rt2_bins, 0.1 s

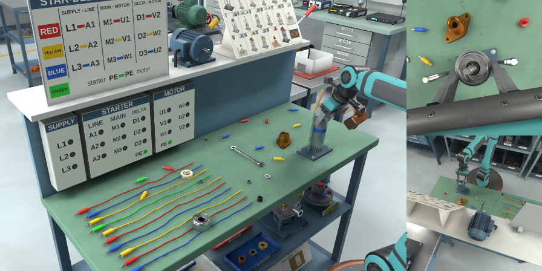R 489 -77 144, 42 3 -91, 6 -100 0, 57. Base. Camera -304 1097 811, 70 -53 -48, -60 -80 2

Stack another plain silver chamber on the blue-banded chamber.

0 128 128 127 128 128 128 99 128 128 128
